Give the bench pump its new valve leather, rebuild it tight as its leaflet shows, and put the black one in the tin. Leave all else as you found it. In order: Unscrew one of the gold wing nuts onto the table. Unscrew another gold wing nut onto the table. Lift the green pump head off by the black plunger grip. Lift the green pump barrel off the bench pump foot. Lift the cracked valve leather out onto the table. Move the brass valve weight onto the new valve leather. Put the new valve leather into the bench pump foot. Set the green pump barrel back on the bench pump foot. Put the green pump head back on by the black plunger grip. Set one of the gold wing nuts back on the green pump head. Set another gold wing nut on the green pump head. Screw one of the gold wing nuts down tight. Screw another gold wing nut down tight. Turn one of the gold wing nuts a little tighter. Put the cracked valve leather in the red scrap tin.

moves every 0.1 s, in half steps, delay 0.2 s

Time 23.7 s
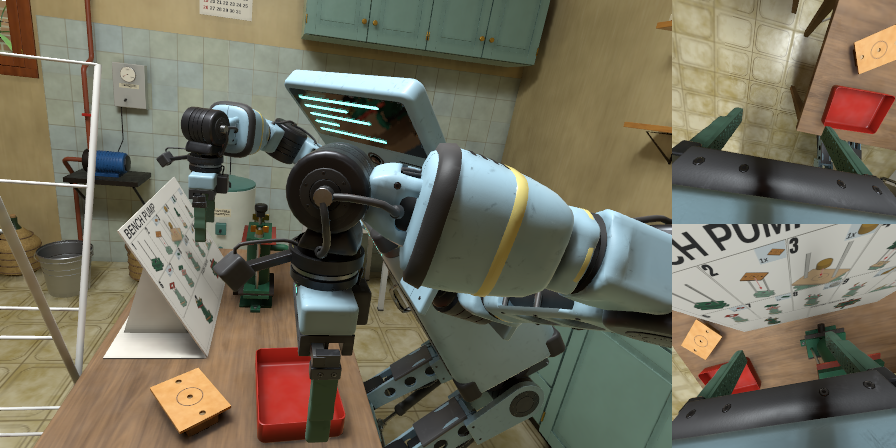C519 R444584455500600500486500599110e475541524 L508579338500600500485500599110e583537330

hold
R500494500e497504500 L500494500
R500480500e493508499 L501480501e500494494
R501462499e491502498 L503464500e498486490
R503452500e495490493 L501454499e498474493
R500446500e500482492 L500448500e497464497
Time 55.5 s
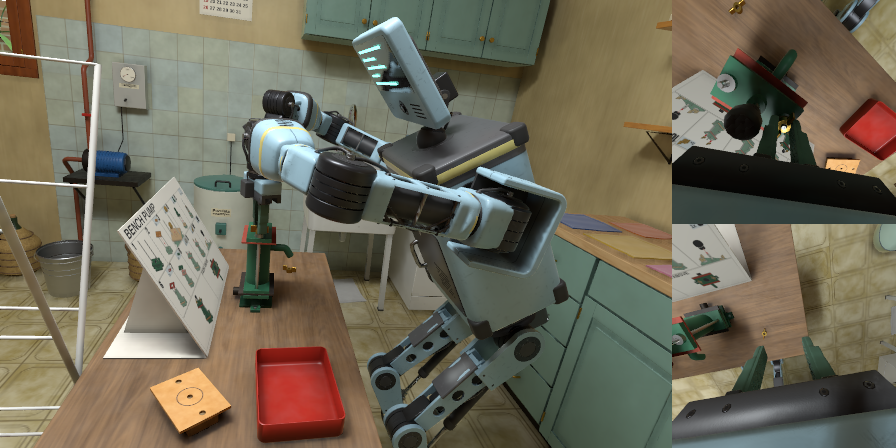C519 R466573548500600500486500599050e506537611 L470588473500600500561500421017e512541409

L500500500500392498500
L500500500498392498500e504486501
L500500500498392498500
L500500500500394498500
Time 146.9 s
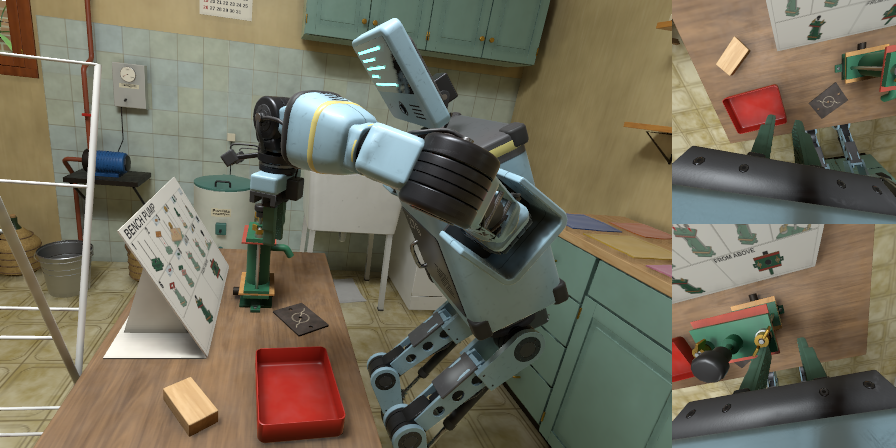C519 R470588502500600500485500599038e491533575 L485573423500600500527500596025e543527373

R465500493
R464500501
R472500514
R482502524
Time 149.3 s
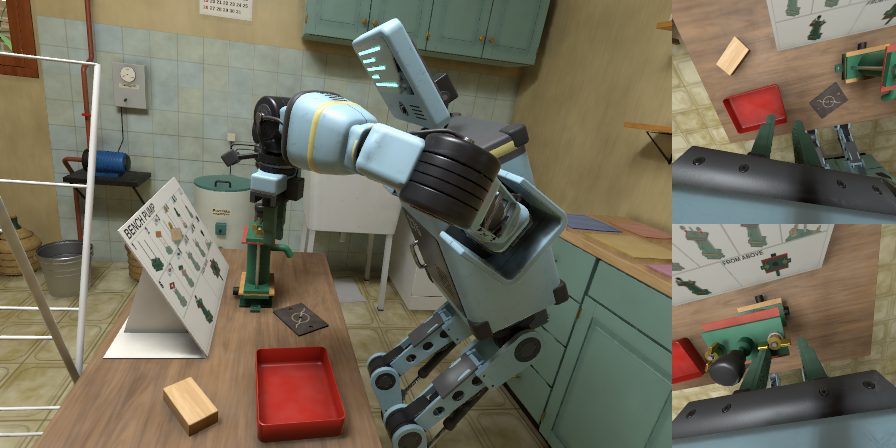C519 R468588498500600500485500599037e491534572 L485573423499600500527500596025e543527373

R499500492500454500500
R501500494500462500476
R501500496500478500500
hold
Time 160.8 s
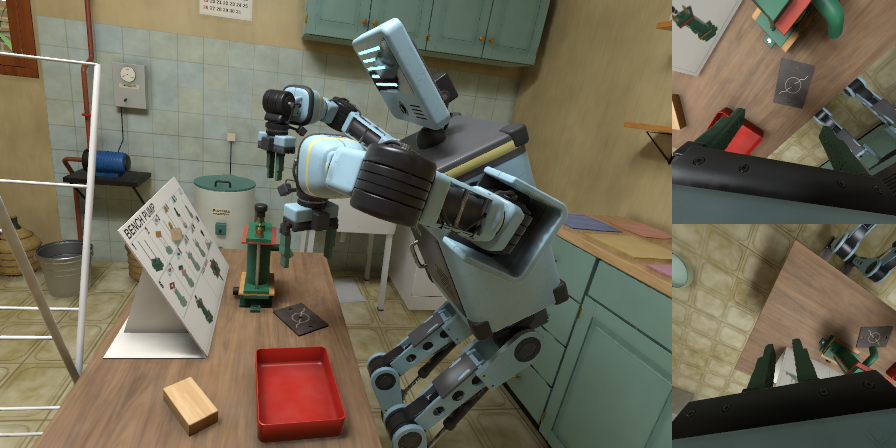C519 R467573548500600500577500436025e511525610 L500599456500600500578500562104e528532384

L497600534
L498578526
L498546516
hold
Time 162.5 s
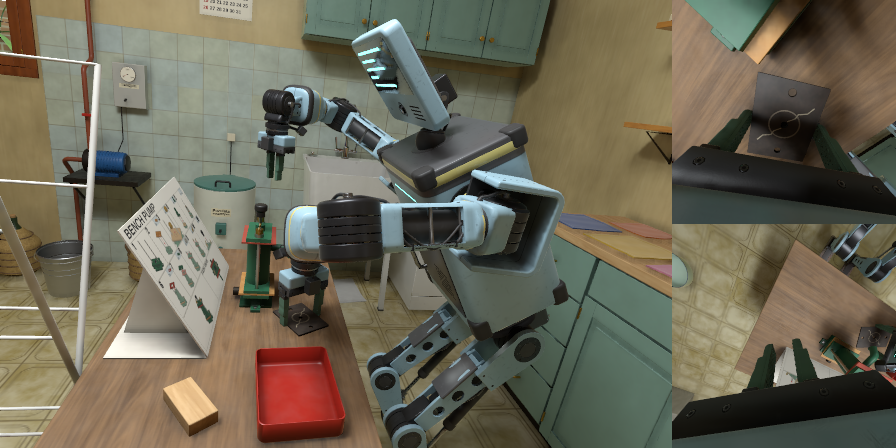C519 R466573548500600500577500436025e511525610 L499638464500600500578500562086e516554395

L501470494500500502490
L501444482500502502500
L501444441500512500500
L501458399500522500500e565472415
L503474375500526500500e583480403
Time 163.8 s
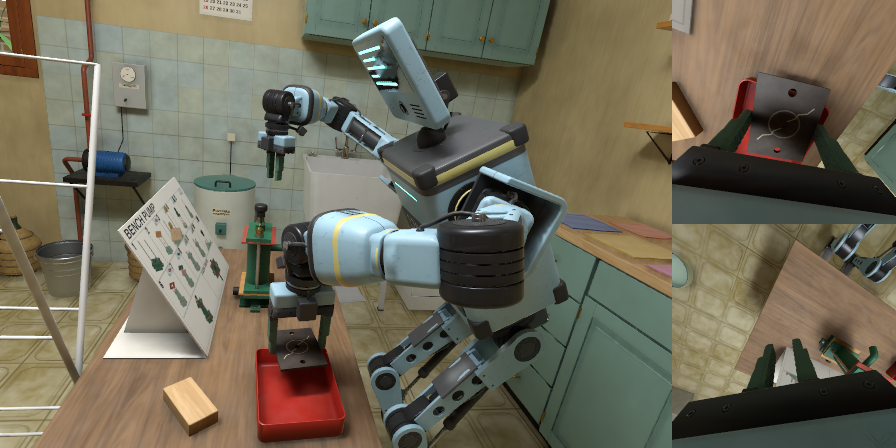C519 R466573548500600500577500436025e511525610 L501622411500600501596500529085e556547360

L499498482
hold
hold
L503518507500502500500
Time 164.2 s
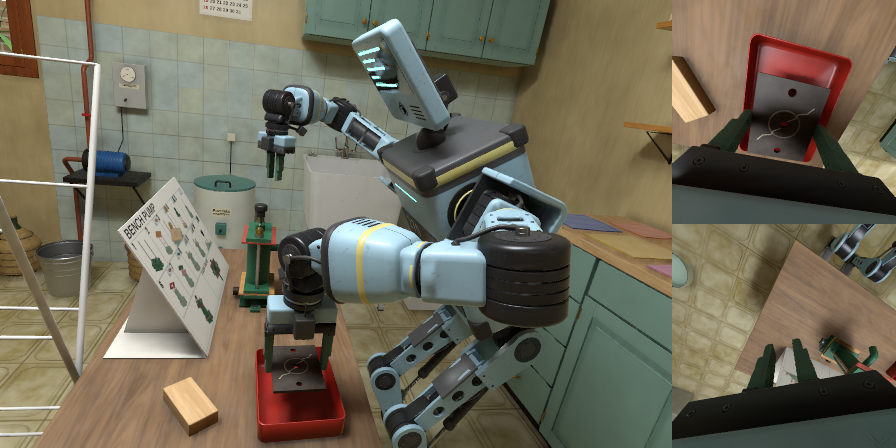C519 R467573548500600500577500436025e511525610 L502621398500600500598500521085e564548356

L506538511
L507544509
L503540505
L501536504
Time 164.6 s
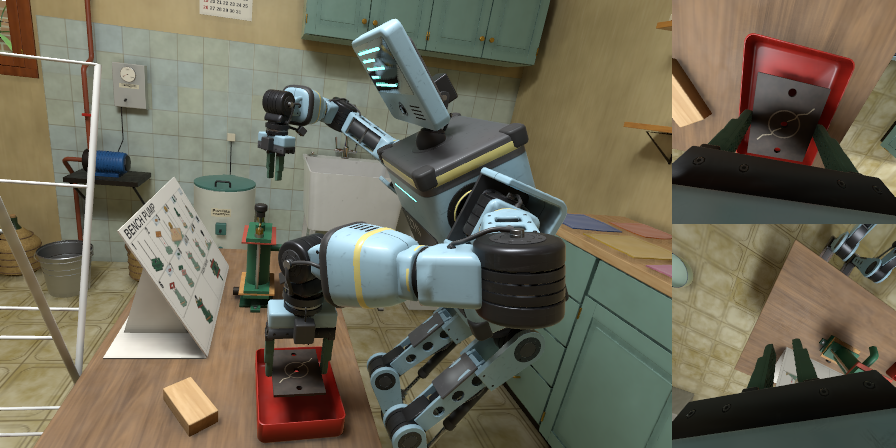C519 R467573548500600500577500436025e511525610 L502625399500600500598500520085e563549357

L500534502
L500532500
L500530500
L500520500
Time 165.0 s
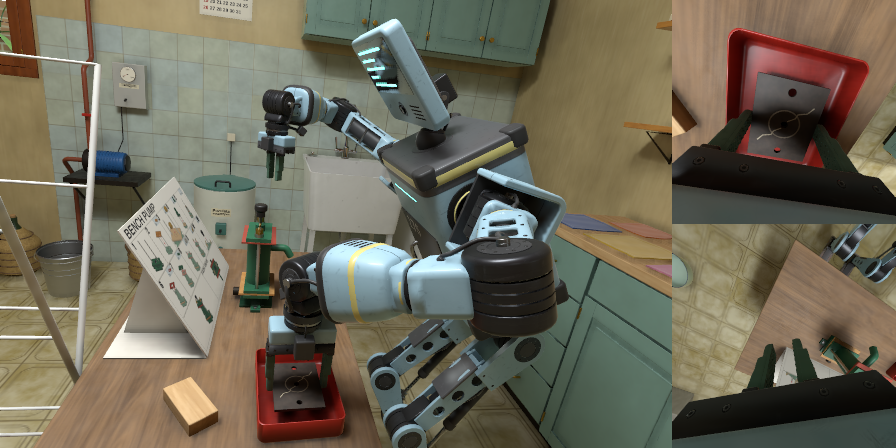C519 R466573548500600500577500436025e511525610 L503633400500600500598500520085e561552357

hold
hold
L500502500500500500510
L500502500500500500506
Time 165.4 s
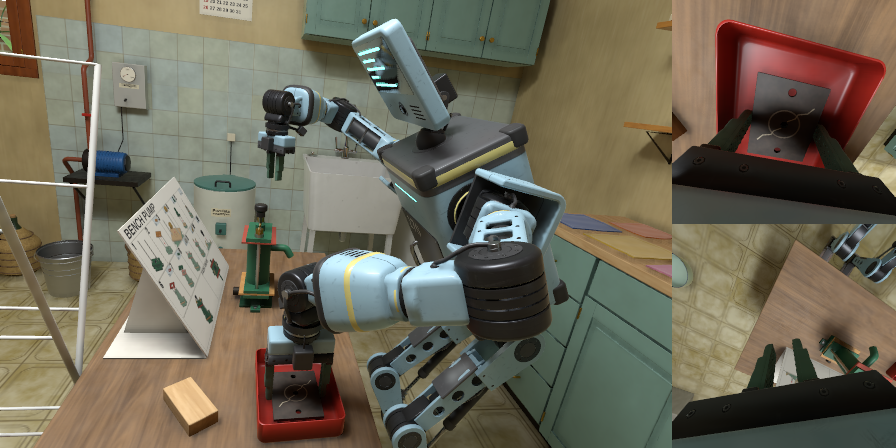C519 R467573548500600500577500436025e511525610 L503637400500600500598500520085e560554357

hold
hold
L500494500
L500470500e511484496
L500440500e513476496
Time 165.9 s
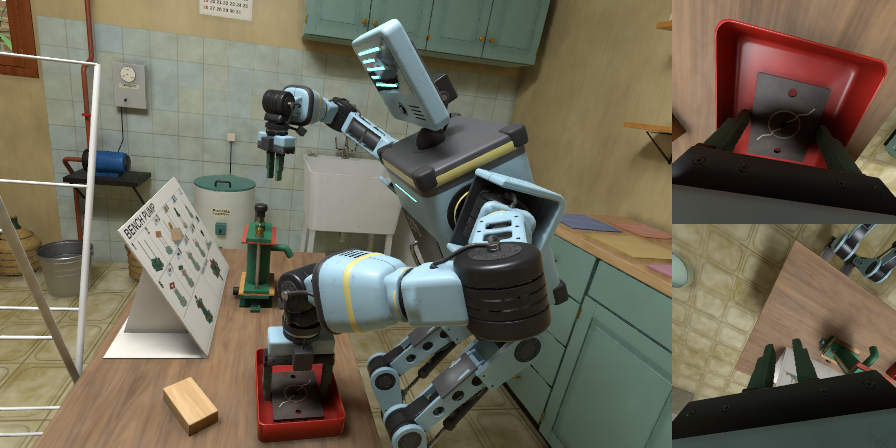C519 R466573548500600500577500436025e511525610 L503637400500600500598500520091e560554358

L500412500e521468497
L500394500
L500384500
L502388500
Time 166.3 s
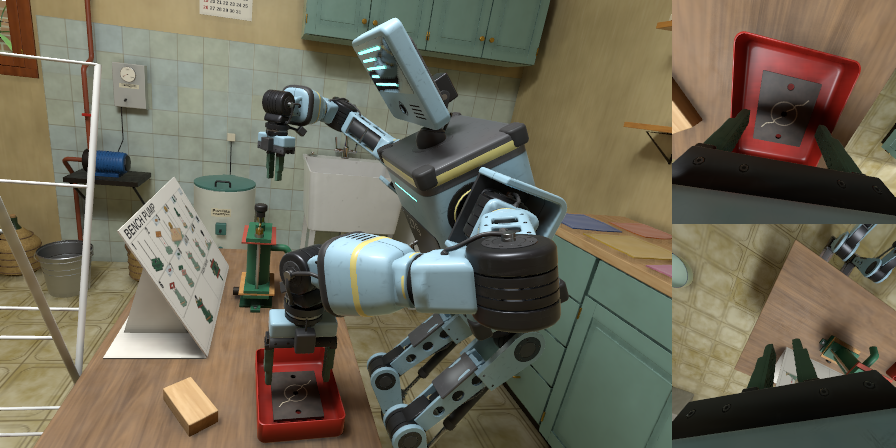C519 R466574548500600500577500436025e511525610 L503626400500600500598500520091e563549357

L500404500
L500424500e504476503
L500458500e502482502
hold
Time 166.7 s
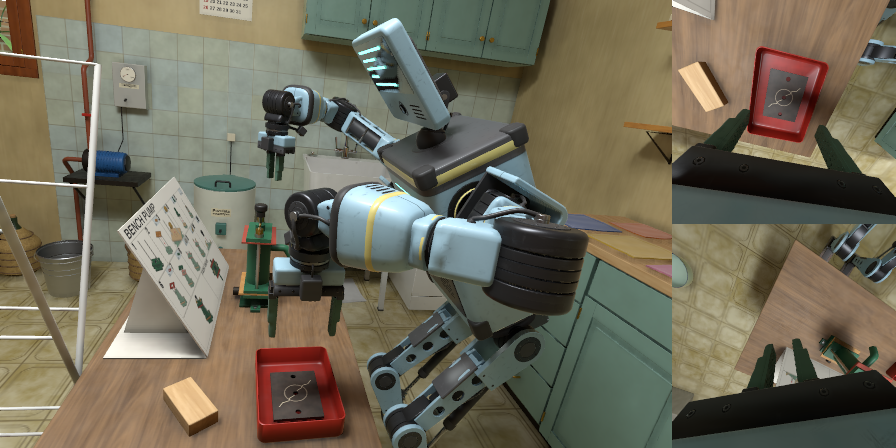C519 R467573548500600500577500436025e511525610 L503602400500600500598500520091e566544356

hold
hold
hold
hold
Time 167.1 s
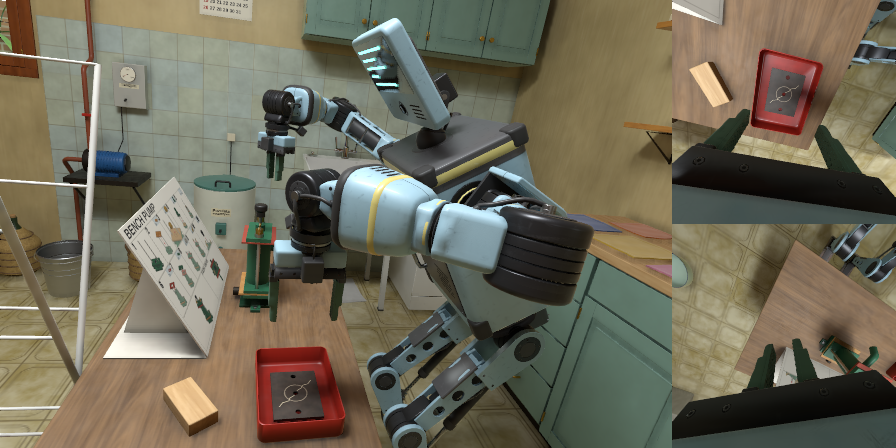C519 R466573548500600500577500436025e511525610 L503597400500600500598500520091e566541357

hold
hold
hold
hold
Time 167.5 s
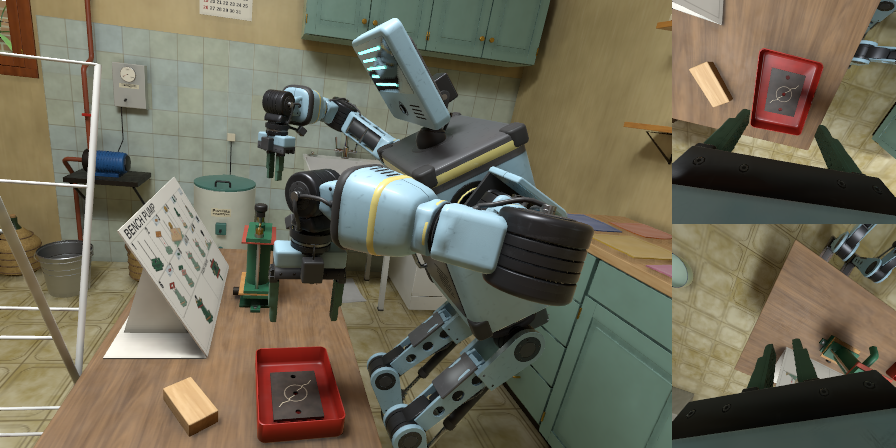C519 R466573548500600500577500436025e511525610 L503597400500600500598500520091e566541357

hold
hold
hold
hold
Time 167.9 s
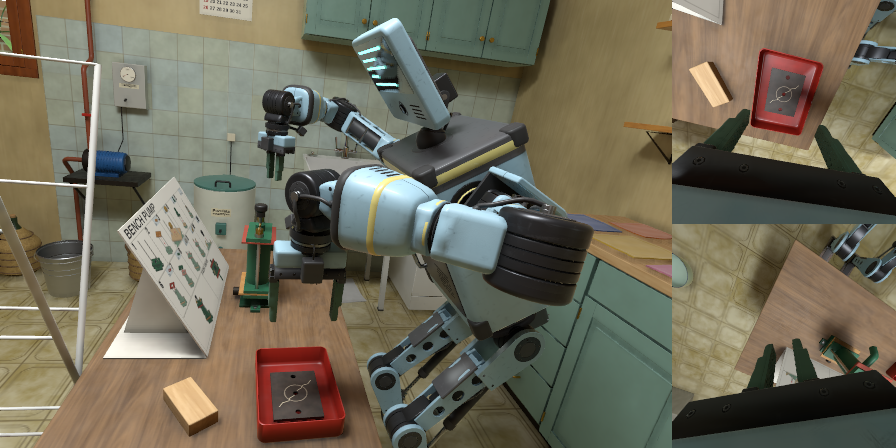C519 R466573548500600500577500436025e511525610 L503597400500600500598500520091e566541357

done
